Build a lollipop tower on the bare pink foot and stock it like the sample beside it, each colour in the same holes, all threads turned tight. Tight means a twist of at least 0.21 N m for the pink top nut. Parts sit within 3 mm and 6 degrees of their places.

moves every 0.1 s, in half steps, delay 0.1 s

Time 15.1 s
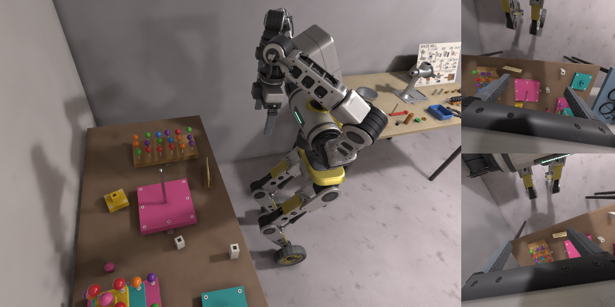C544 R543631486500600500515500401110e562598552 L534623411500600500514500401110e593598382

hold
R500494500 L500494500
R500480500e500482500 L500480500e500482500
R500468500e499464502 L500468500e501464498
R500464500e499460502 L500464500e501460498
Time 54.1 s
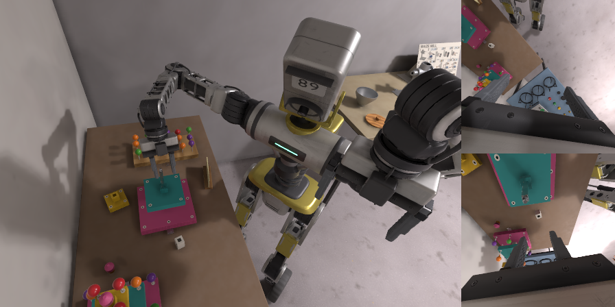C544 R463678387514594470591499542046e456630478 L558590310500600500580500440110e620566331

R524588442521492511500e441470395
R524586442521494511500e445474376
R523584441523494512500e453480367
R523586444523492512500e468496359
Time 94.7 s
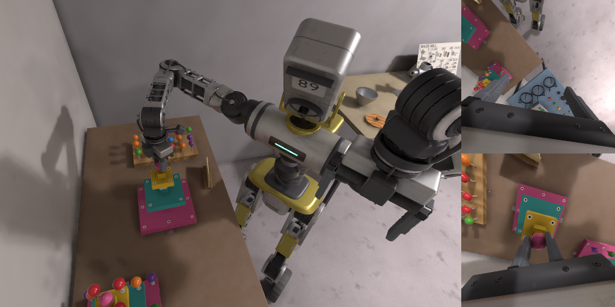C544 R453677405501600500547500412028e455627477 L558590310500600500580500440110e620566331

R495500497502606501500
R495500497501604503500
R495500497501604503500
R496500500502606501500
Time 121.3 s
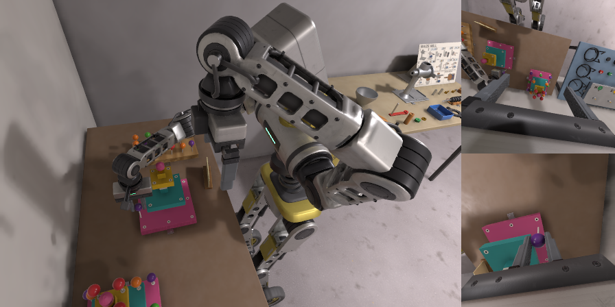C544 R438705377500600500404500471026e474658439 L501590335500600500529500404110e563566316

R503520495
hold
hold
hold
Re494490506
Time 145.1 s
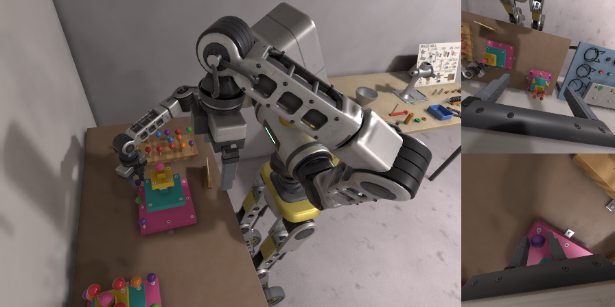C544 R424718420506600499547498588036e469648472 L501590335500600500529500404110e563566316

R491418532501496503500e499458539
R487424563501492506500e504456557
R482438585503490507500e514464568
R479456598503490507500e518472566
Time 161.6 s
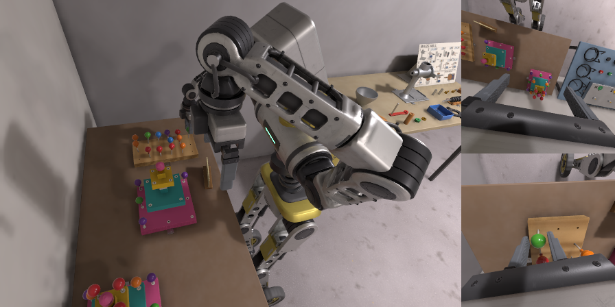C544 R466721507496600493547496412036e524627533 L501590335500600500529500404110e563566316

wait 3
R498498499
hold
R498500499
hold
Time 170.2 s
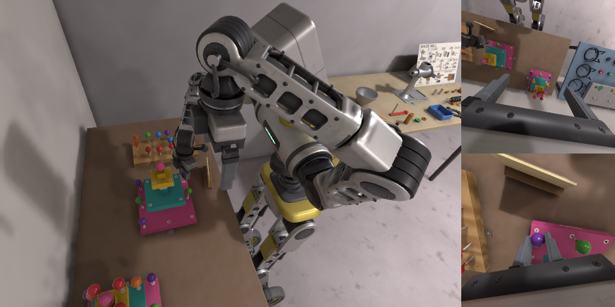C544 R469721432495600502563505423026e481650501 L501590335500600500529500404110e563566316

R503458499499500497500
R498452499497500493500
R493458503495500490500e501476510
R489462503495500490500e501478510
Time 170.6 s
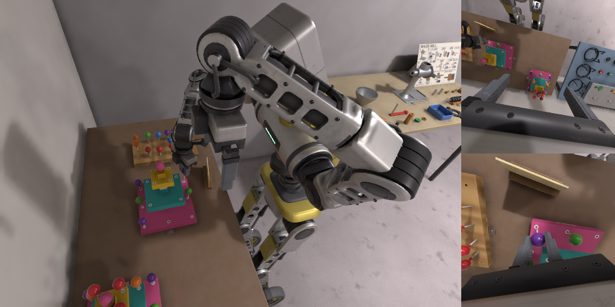C544 R469711432500600500563500423026e481646503 L501590335500600500529500404110e563566316

R491468504495500490500e502482508
R496482502
R497494501
hold
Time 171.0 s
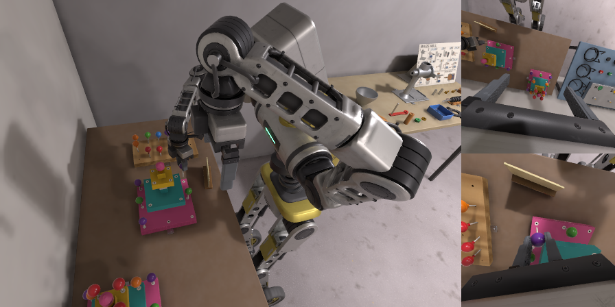C544 R468707433504600498563496423026e481644504 L501590335500600500529500404110e563566316

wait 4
R500500500498500499500
R500504500
R502520501
R504536500
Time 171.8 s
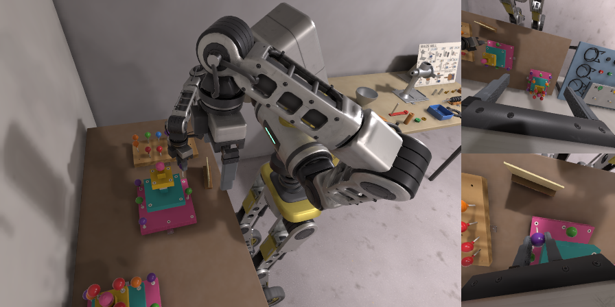C544 R468708433504600497563495423026e482644504 L501590335500600500529500404110e563566316

R503538499
R500532500
R502526501
R502522501
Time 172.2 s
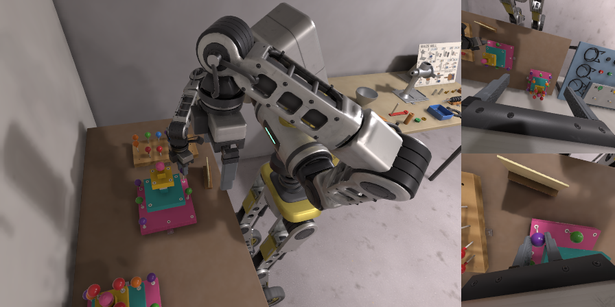C544 R468716433505600497563495423026e482647504 L501590335500600500529500404110e563566316

R500518500499500502500
R500518500497500505500
R502516501496500507500
R503512502497500505500
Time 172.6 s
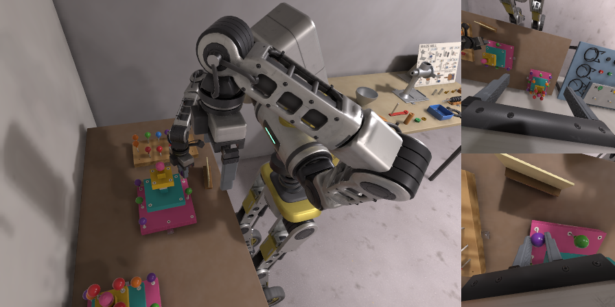C544 R468720433502600496563495423026e483649504 L501590335500600500529500404110e563566316

R502506501498500503500
hold
hold
R500504500500500500510
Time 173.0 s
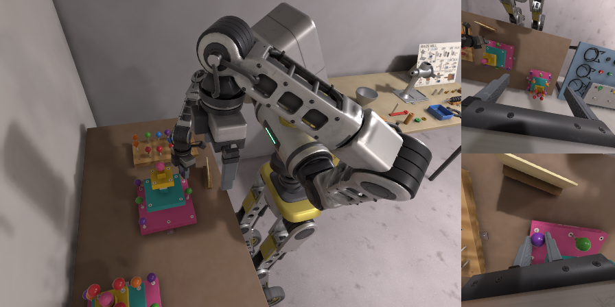C544 R469720433500600494564496423026e484649505 L501590335500600500529500404110e563566316

hold
hold
hold
hold
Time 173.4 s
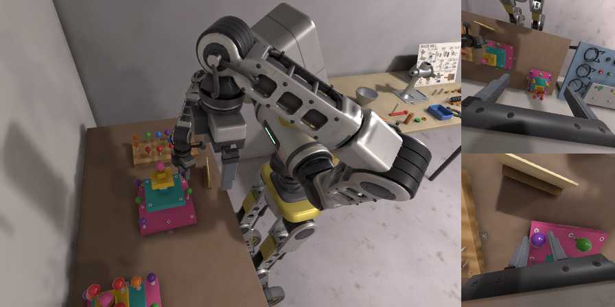C544 R469721433500600494564496423036e484649505 L501590335500600500529500404110e563566316

hold
R499464502
R495432508500502500500
R483434539501508498500
R470452571502512497500
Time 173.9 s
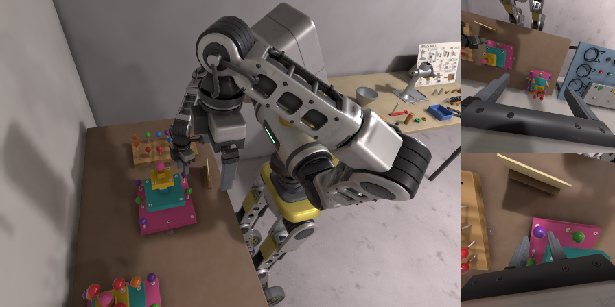C544 R467710437500600495562496421036e485644509 L501590335500600500529500404110e563566316

R461464589500514496500
R458472594500516496500
R456480597502516497500
R456486600502516497500
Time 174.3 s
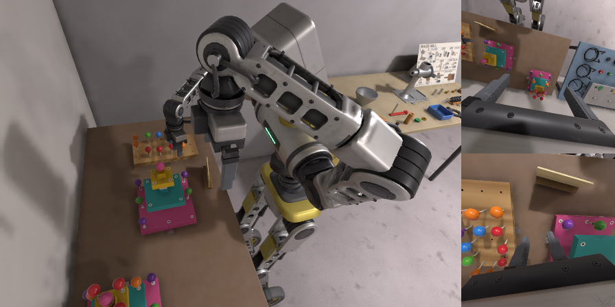C544 R458704457503600495552494415036e496638519 L501590335500600500529500404110e563566316

R456496600502516497500
R456504600502516497500
R457512598502516497500
R457518598502516497500
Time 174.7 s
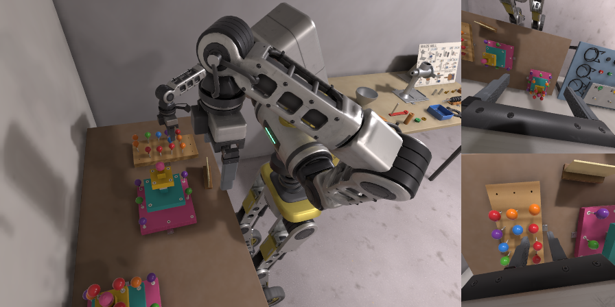C544 R447705482505600495540494408036e502636524 L501590335500600500529500404110e563566316

R457520596502514497500
R460524590501514498500e494498499
R474542564503510499500
R488556535503506499500
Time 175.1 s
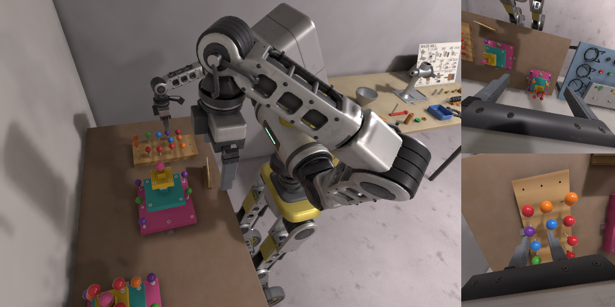C544 R440712498507600496531494405036e502636524 L501590335500600500529500404110e563566316

R498560511
R502552501
R503530499
R501510498
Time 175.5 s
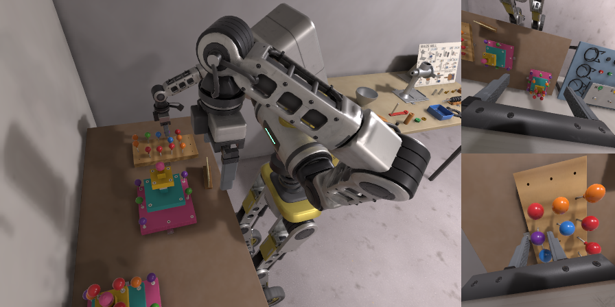C544 R440721499507600496531494405036e500639522 L501590335500600500529500404110e563566316

hold
R500500500
R500500500500500500487
hold
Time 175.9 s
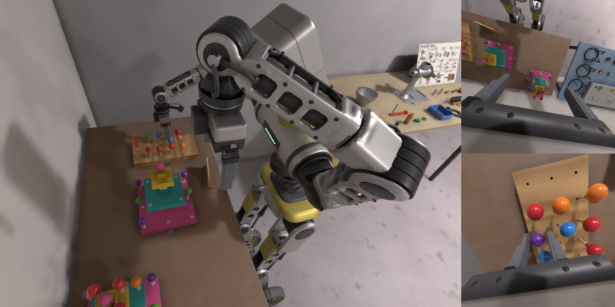C544 R440721499507600496531494405028e500639522 L501590335500600500529500404110e563566316

hold
hold
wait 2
R497466501
R496432502
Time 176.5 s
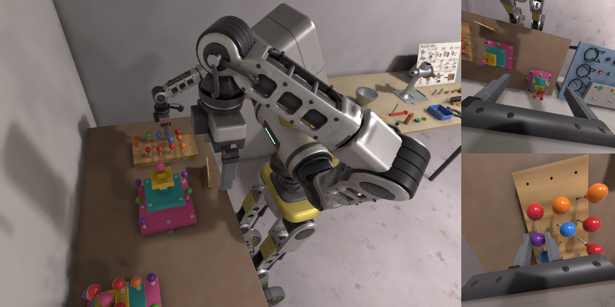C544 R440719499507600496531494405026e500638522 L501590335500600500529500404110e563566316

R497410501500506500500
R501404494500512500500
R517412468502518501500
R537430441503522499500
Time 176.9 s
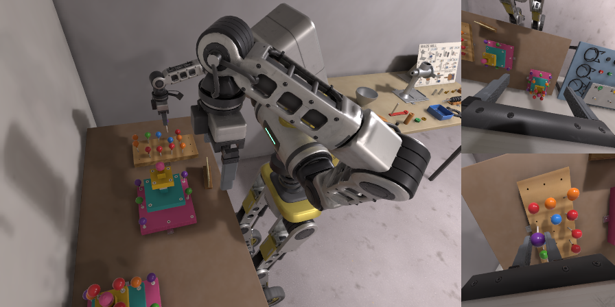C544 R441699496506600496523495403026e504634525 L501590335500600500529500404110e563566316

R548460419503522499500
R555484409502520501500
R558496404502518501500
R558500404500518500500
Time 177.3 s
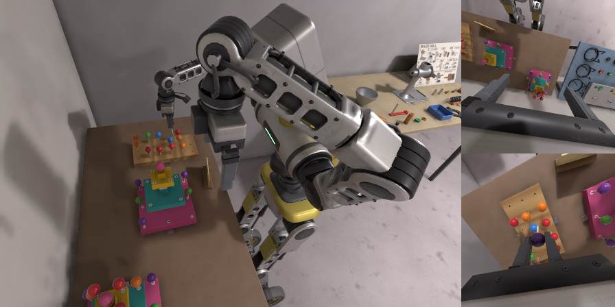C544 R454693475504600498506498400026e505633526 L501590335500600500529500404110e563566316

R558502404500520500500e474502486
R558500404500520500500
R558500404500518500500
R559502405500518500500
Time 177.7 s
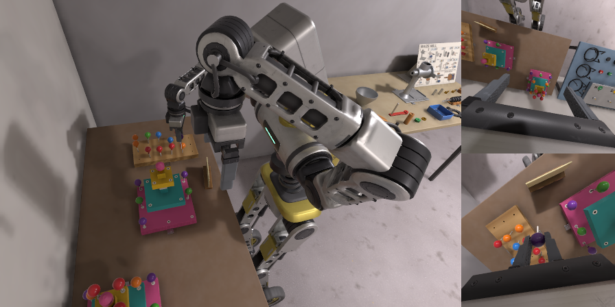C544 R467693454503600498492498400026e497635521 L501590335500600500529500404110e563566316

R558500404502520501500
R555500405502520501500
R548504400500520500500e430518423
R540506398500520500500
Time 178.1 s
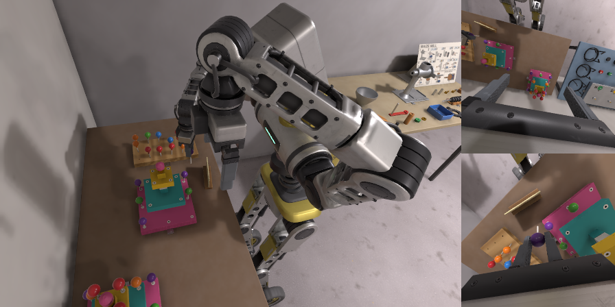C544 R478694432502600499478499403026e483639507 L501590335500600500529500404110e563566316

R528510395500520500500
R517514393502520501500
R509518392501520503500
R501520390499520502500
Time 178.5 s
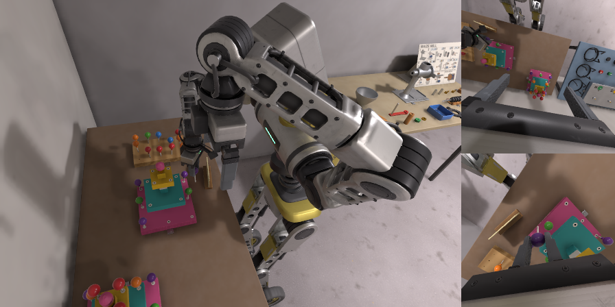C544 R482697412501600500465500406026e471645483 L501590335500600500529500404110e563566316

R497522392499518502500e478516387
R495526398501518503500e487514400
R496538431499512502500e499518431
R499546468
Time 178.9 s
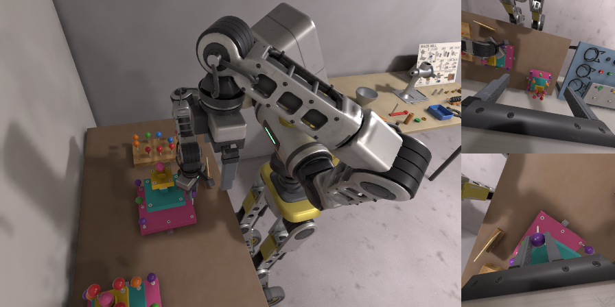C544 R481704391500600500454500411026e468649462 L501590335500600500529500404110e563566316

R498532492
hold
R500500500500502500500
R500500500
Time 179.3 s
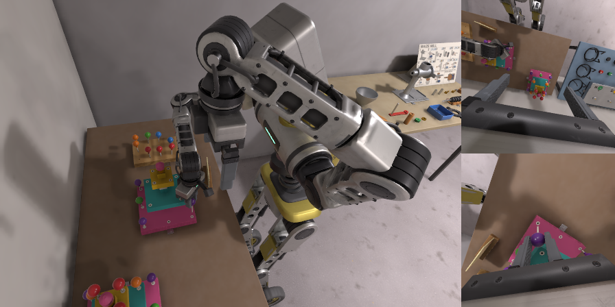C544 R481707390500600500453500412026e468651461 L501590335500600500529500404110e563566316

hold
hold
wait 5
R499522502
R498544503
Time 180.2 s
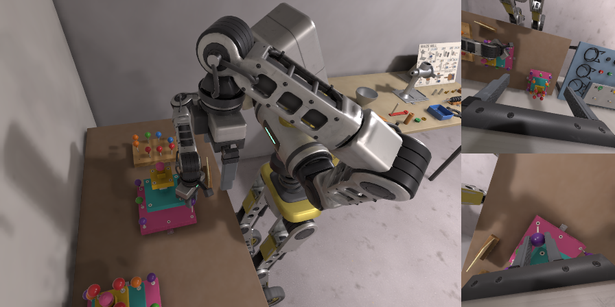C544 R481709390500600500453500412026e469652461 L501590335500600500529500404110e563566316

R498544503
R497532501
R501526498499500502500
R503524499500498504500
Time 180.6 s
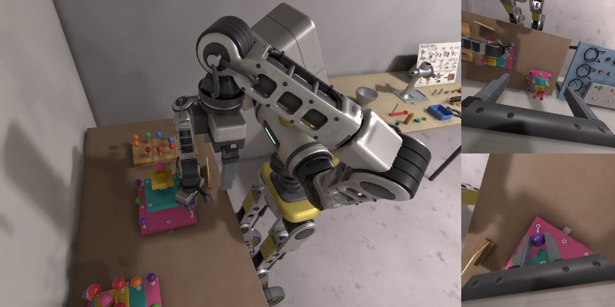C544 R481717390500600500453500412026e470656462 L501590335500600500529500404110e563566316

R503520502499500506500
R502512501497500508500
R503508499499500509500
R504508500499500509500
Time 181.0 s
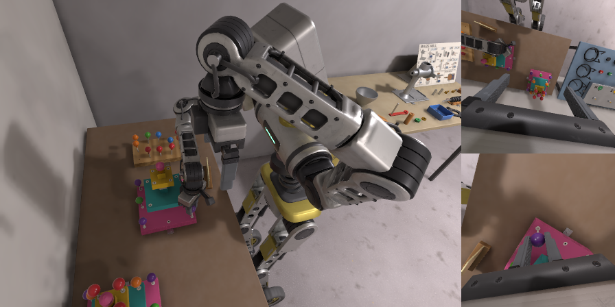C544 R481720391494600499453496412026e471657462 L501590335500600500529500404110e563566316

hold
R500502500499500502500
hold
hold
R500500500500500500510
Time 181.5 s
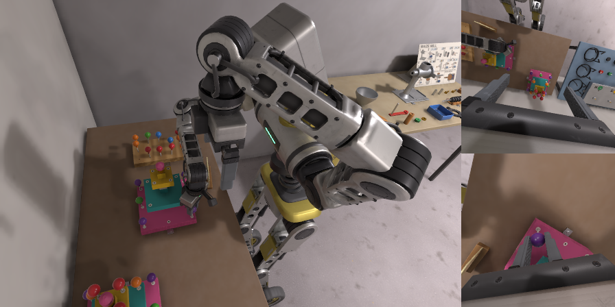C544 R482721391492600498454495412026e471657462 L501590335500600500529500404110e563566316

hold
hold
hold
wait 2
R500466500
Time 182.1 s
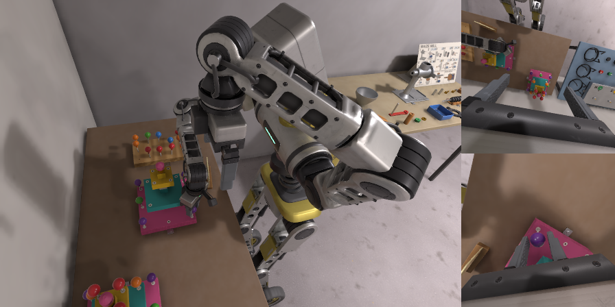C544 R482721391492600498454495412036e471657462 L501590335500600500529500404110e563566316

R498430503e486462503
R493416519
R486420541
R477446571498498499500
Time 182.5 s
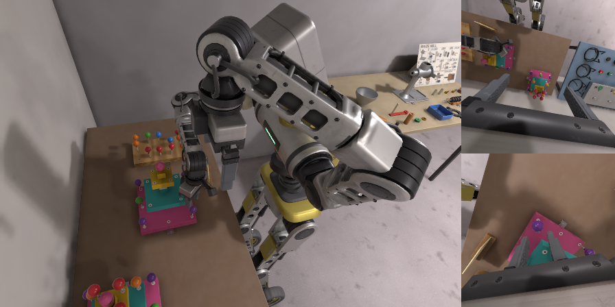C544 R480704395492600498454494412036e468649466 L501590335500600500529500404110e563566316

R470476592
R467494605499498497500
R467500605e536478612
R467502605501498498500e545476606
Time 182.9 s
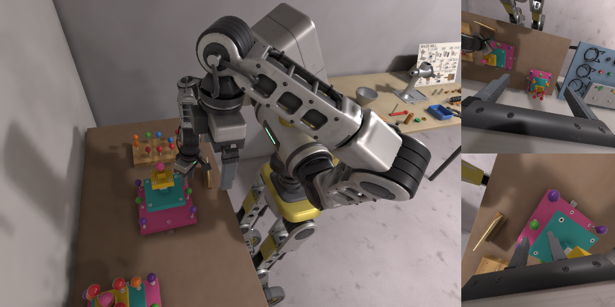C544 R472701419493600496455494411036e474645491 L501590335500600500529500404110e563566316

R466500604e554478602
R464500603498498499500e563478596
R462500602e564474583
R456500600
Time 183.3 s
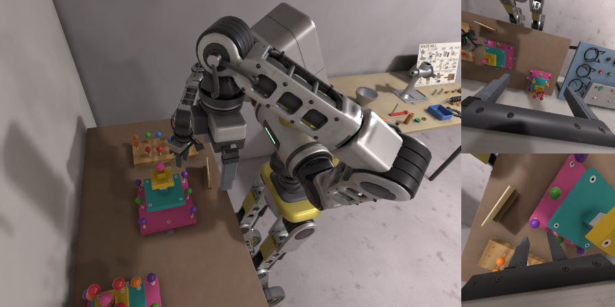C544 R466701439494600495456493410036e487639511 L501590335500600500529500404110e563566316

R447500596501498498500
R438502591499498497500
R432502585
R426500581500498500500
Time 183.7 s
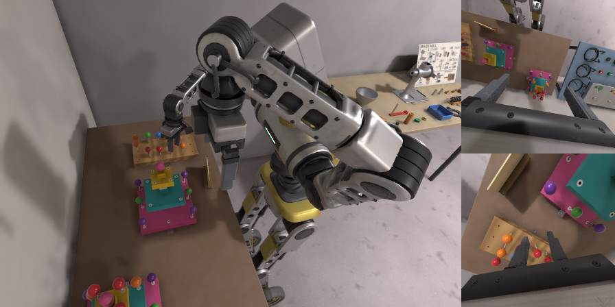C544 R450701461495600495457493410036e497636520 L501590335500600500529500404110e563566316

R422500579500498500500
R422500576
R420500575500498500500
R420502575498498499500
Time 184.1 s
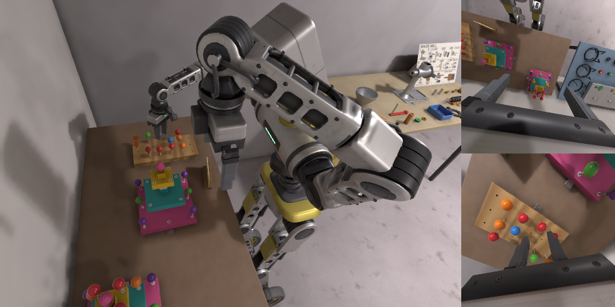C544 R435701476496600494458493410036e496636520 L501590335500600500529500404110e563566316

R423506574
R429524569500498500500e471506475
R440544559
R460560534
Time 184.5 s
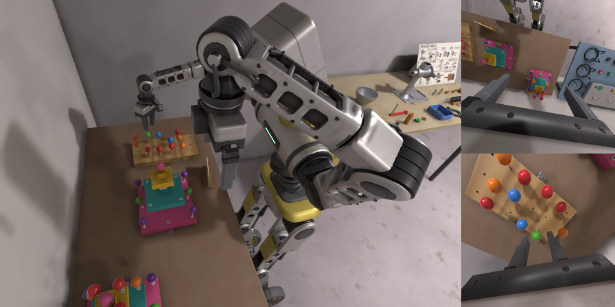C544 R420706491497600493459492409036e490638515 L501590335500600500529500404110e563566316

R486570508
R498566496
R500554496
R499532497
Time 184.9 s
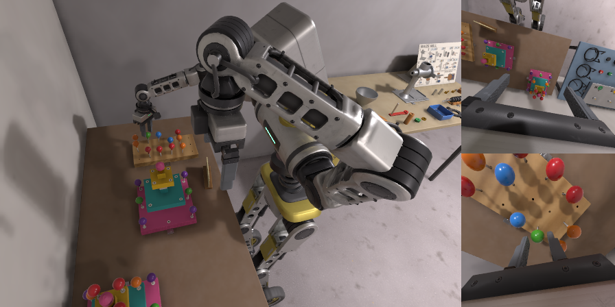C544 R418721492497600493459492409036e487644511 L501590335500600500529500404110e563566316

hold
hold
hold
R500500500500500500487
hold
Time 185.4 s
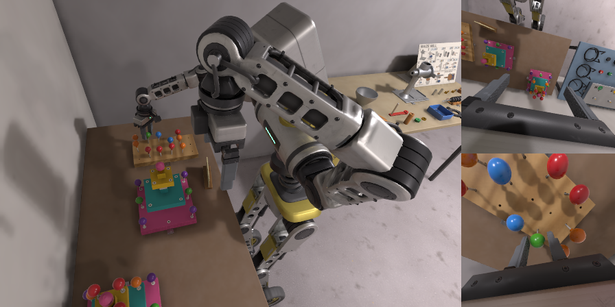C544 R418721492496600493459492409031e487644510 L501590335500600500529500404110e563566316

hold
hold
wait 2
R501468503
R502434501
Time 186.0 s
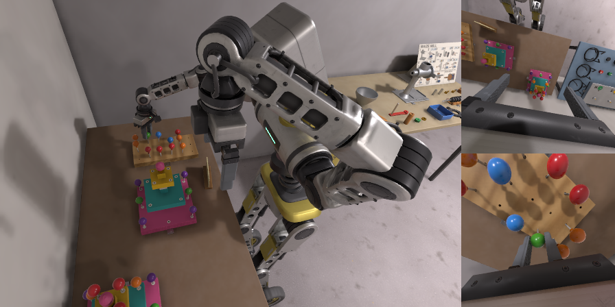C544 R418721492497600493459493409026e487643511 L501590335500600500529500404110e563566316

R502414489500502500500
R502410475498504499500
R498408458499508497500e494468499
R498410447501510498500
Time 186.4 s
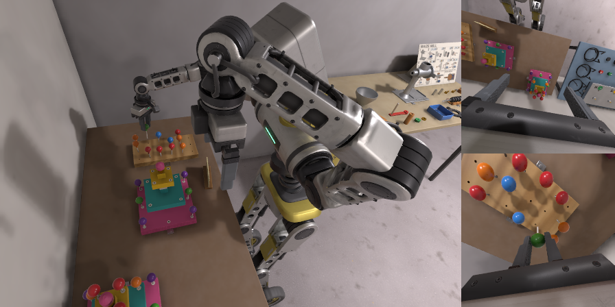C544 R418702488496600493457492410026e488637513 L501590335500600500529500404110e563566316

R497410441501510498500
R497408441501510498500
R497408441501510498500
R498410442501510498500
